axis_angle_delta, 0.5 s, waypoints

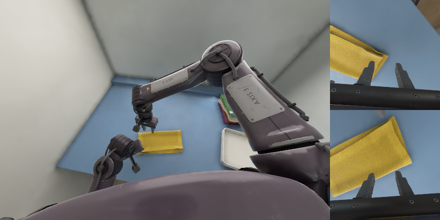R 433 38 91, -7 2 -100, 44 90 -2, 44. L 314 119 87, 16 -1 -99, -31 95 -6, 44. Base. Camera 127 -10 687, 59 -9 -80, -16 -99 0

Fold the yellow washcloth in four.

right position: 1.5 3.5 -3.4; rotation: 0.07 0.12 0.99 20.1
left position: 2.9 -3.3 -3.0; rotation: 0.14 -0.10 -0.99 24.6
base: 0.0 0.0 0.0
